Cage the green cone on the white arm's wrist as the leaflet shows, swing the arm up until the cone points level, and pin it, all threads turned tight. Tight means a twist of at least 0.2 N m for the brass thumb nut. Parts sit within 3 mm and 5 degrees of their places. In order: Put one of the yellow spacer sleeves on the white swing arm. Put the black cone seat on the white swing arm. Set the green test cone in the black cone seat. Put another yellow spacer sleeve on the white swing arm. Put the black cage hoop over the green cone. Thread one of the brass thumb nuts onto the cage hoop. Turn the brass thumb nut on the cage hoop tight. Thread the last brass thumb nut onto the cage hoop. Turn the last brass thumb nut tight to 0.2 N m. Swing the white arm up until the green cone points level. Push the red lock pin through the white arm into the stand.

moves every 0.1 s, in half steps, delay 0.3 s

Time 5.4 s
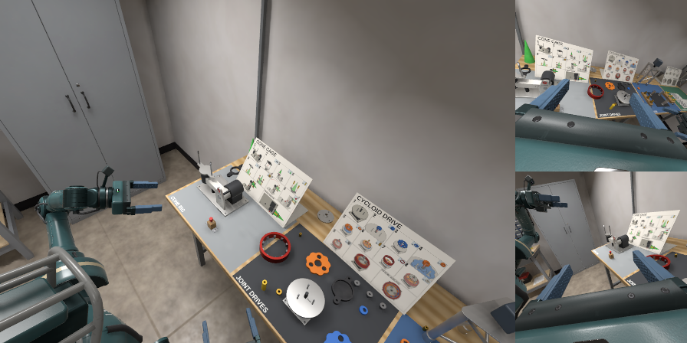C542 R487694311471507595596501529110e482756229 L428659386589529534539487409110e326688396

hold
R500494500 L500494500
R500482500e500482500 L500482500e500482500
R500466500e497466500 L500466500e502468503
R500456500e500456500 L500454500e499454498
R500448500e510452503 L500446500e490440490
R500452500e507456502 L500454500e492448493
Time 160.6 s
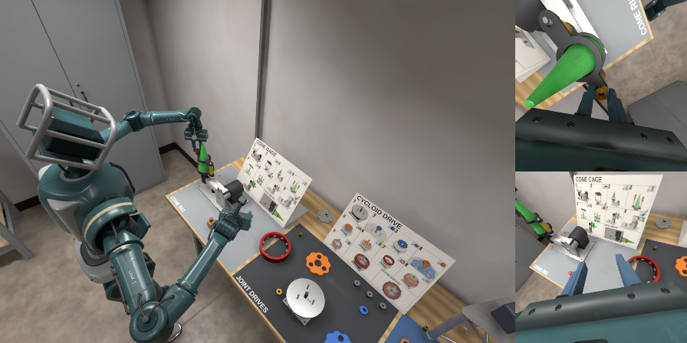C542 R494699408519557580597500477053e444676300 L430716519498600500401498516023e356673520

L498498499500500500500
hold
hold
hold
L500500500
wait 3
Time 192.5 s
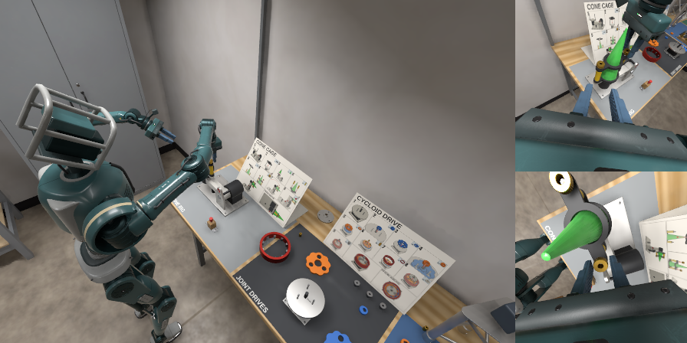C542 R449715497498600500579501562031e450658422 L400699519581558494492500400032e281675514

R500500500503414500486
R500500500500484500500
R500500500498558499500
R500500500497594500500
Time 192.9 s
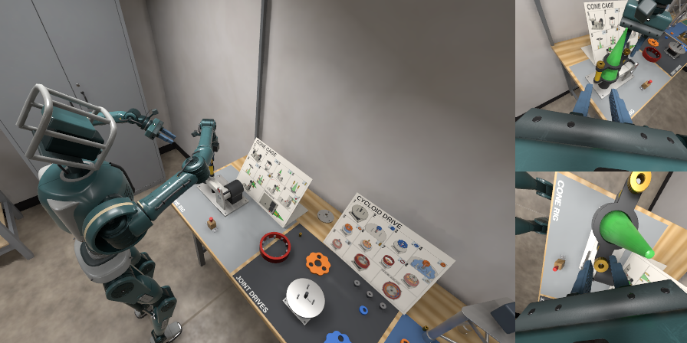C542 R449715497498600500514500599031e451660422 L400699519581558494492500400032e281675514

R500500500497600500500
R500500500497598500500
R500500500497598500490
R500500500497600500500
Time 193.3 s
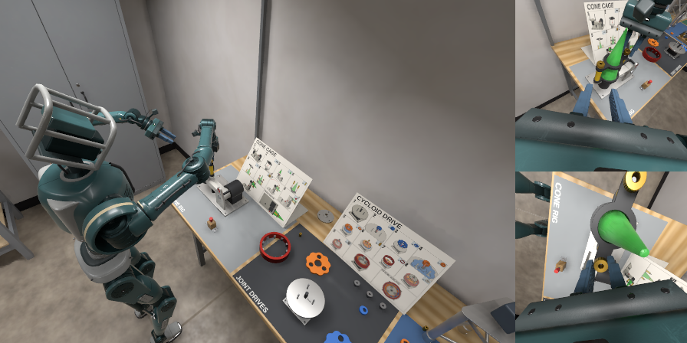C542 R449715498498600501537500593024e451660422 L400699519582558494492500400032e281675514

R500500500497600500500e495488503
R500500500497600500500
R502500501497594500500
R502500501497558500500
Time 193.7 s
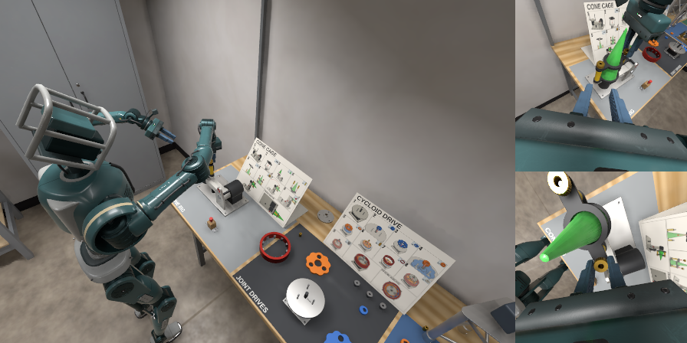C542 R449715497498600501586501551024e451659422 L400699519582558494492500400032e281675514

hold
hold
hold
R502500501500502500510
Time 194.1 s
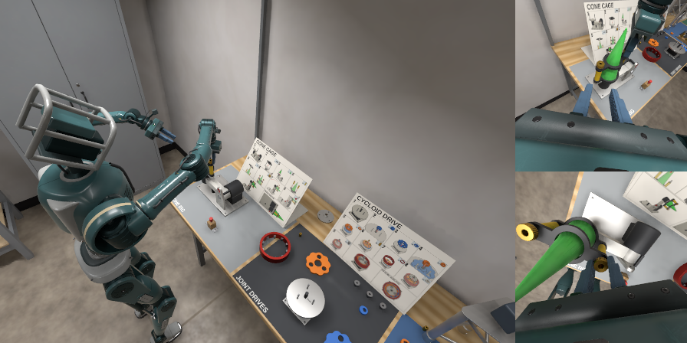C542 R449715497498600500598502482024e449657422 L400699519582558494492500400032e281675514

R502500501500498500508
R500500500500462500500
R498500499502422501500
R500500500503402500500
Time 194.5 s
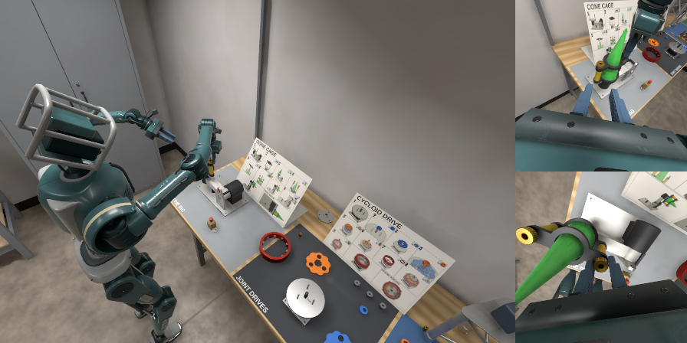C542 R449715498498600500598502480030e449657422 L400699519582558494492500400032e281675514

R503500500503398500500
R500500500502400501500
R500500500502400501500
R498500499503398500500
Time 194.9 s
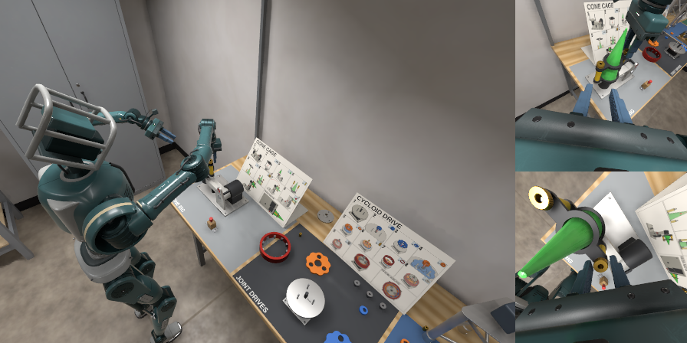C542 R449715498498600500596502528032e450658422 L400699519582558494492500400032e281675514

R500500500503398500500
R500500500502400501500
R500500500500414500485
R500500500500484500500
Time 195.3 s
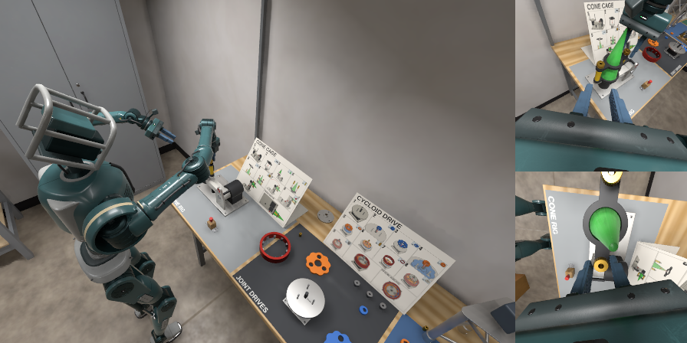C542 R449715497498600500541500591032e451660422 L400699519582558494492500400032e281675514

R500500500500560500500
R498500499498594499500
R500500500497600500500e496488502
R499500502497600500500
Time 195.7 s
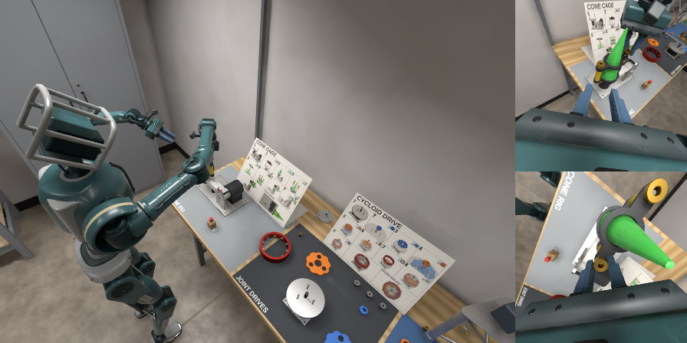C542 R449715498498600500510500600024e451661422 L401699519581558494492500400032e281675514

R499500502498598499490
R499500502498600499500
R499500502497600500500
R502500501497600500500
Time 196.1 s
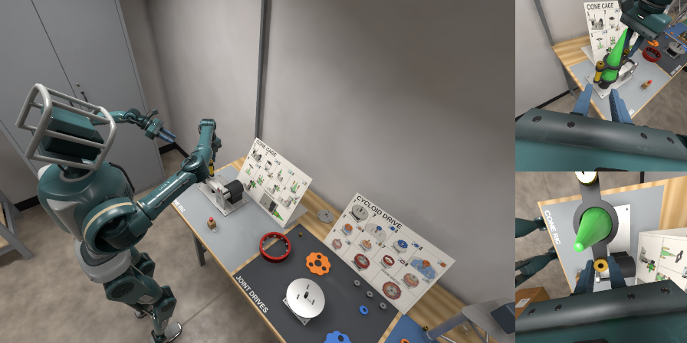C542 R449715497498600500568501573024e450659422 L400699519582558494492500400032e281675514

R502500501500592500510
R502500501500560500507
R502500501500520500500
R500500500500464500500
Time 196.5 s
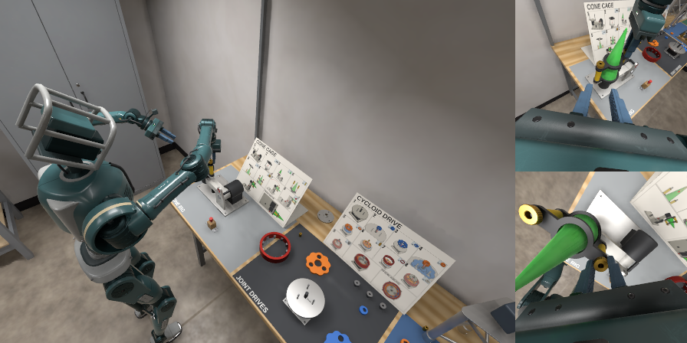C542 R449715497498600500600502497024e450658422 L400699519582558494492500400032e281675514

R500500500502420501500
R500500500502402501500
R500500500503398500500
R500500500503400500500
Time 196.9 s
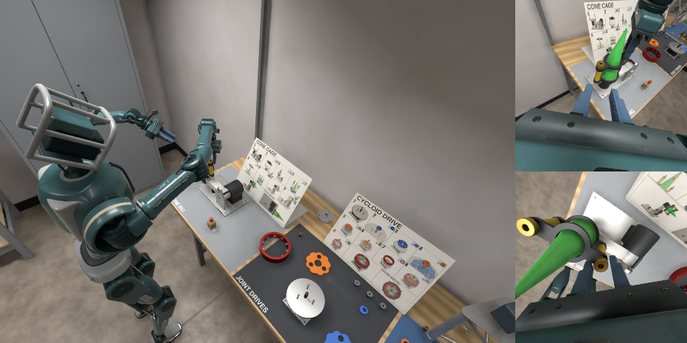C542 R449715497498600500600502499031e450658422 L400699519582558494492500400032e281675514

R500500500502398501500
R500500500502400501500
R499500502503400500500
R500500500503398500500
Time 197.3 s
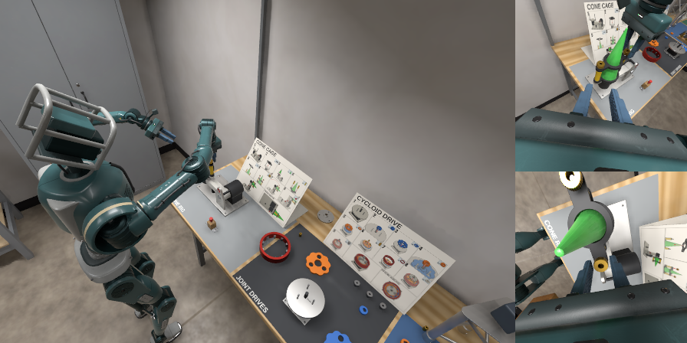C542 R449715497498600500572501569031e451659422 L400699519582558494492500400032e281675514

R500500500501412498486
R500500500500484500500
R500500500497560500500e494490500
R500500500497594500500
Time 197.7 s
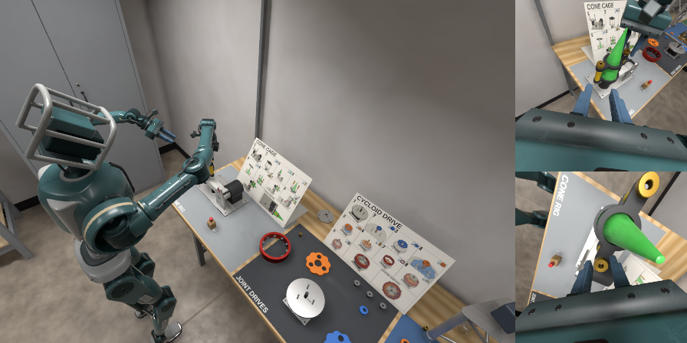C542 R449715498498600500505500600031e451661422 L400699519582558494492500400032e281675514

R500500500498600499500
R500500500498600499500
R500500500497600500490
R500500500497600500500
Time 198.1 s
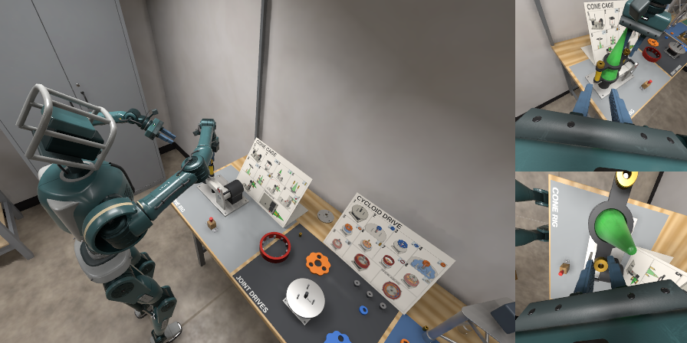C542 R449715498498600500545501589024e450660422 L400699519581558494492500400032e281675514

R500500500497598500500
R502500501497598500500
R502500501498592499500
R502500501500558500500
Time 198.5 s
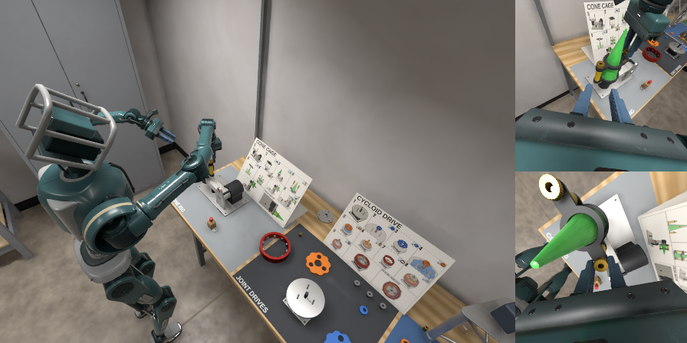C542 R449715497498600500594502534024e450659422 L400699519582558494492500400032e281675514

hold
hold
hold
hold
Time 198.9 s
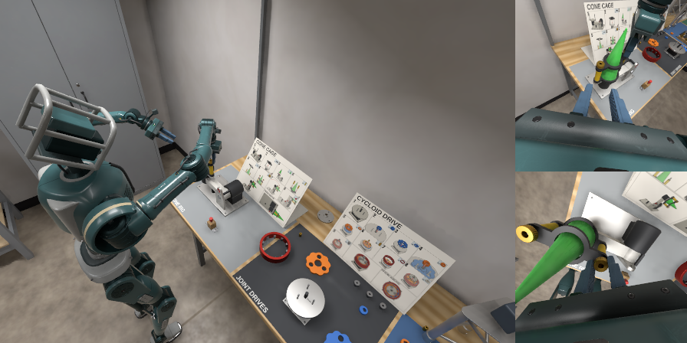C542 R449715497498600500598502481024e450658422 L400699519582558494492500400032e281675514

hold
R502500501500504500510
R502500501500500500507
R502500501501462498500
R500500500503420500500
R500500500502402501500
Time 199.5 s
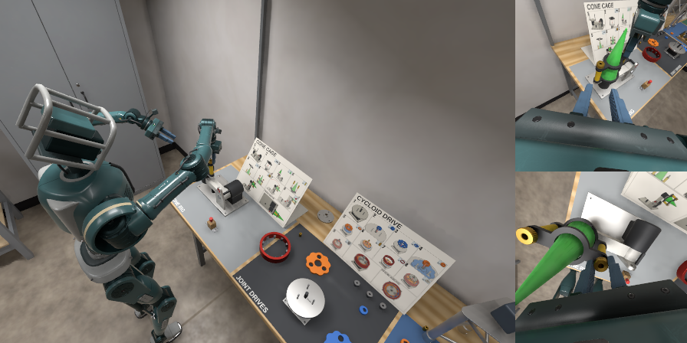C542 R449715498498600500598502479029e450658422 L400699519582558494492500400032e281675514

R500500500502400501500
R498500499503400500500
R498500499503398500500
R500502500502398501500
